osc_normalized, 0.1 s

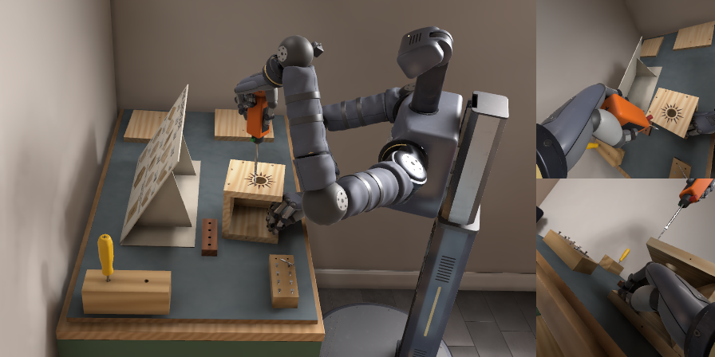R 351 268 39, 41 63 -66, 35 56 75, 0, tips 14 52 121, 22 57 126, 3 55 126, -12 50 122, -28 49 109. L 413 331 399, -1 -2 -100, -92 39 0, 36, tips 16 -19 124, 25 -70 125, 7 -70 125, -10 -43 56, -22 -42 51. Base. Camera 60 1582 1093, 20 -81 -55, -95 -29 8

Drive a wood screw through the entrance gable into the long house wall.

[0.000, 0.000, 0.000, 0.000, 0.000, 0.000, 1.00, 0.000, 0.000, 0.000, 0.000, 0.000, 0.000, 0.000, 0.000, 0.000, 0.000, 0.000, 0.000, 0.000, 0.000, 0.000, 0.123, -0.057, -0.008, 0.000, 0.000, 0.000, 0.56, 0.000, 0.000, 0.000, 0.000, 0.000, 0.000, 0.000, 0.000, 0.000, 0.000, 0.000, 0.000, 0.000, 0.000, 0.000, 0.000, 0.000, 0.000]
